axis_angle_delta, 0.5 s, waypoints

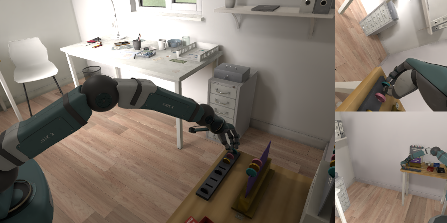R 797 -178 36, 11 -40 -91, 96 28 0, 13, tips 15 33 124, 21 61 126, 4 61 125. Base. Camera 193 -616 659, 48 70 -52, 80 -59 -5

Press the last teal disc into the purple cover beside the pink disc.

position: 0.0 0.1 -0.3; rotation: -0.81 -0.54 -0.21 0.1; gripper: 0.3; thumb: 0.0 0.5 0.0; index: 0.0 -0.5 0.0; middle: 0.1 -0.4 0.0
base: 0.0 0.0 0.0
